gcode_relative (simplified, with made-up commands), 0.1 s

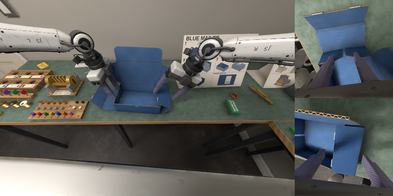R 465 -63 946, 0 42 -91, -2 -91 -42, 100. L 477 200 930, 0 -18 -98, 100 -3 1, 53. Base. Head 4 53. Camera 143 5 1332, 60 4 -80, 7 -100 0

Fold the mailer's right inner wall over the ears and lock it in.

T1 G91 G1 X0.2 Y5.4 Z-3.6
T2 G91 G1 X0.0 Y0.0 Z0.0 A0.0 B0.0 C0.0 S53.6
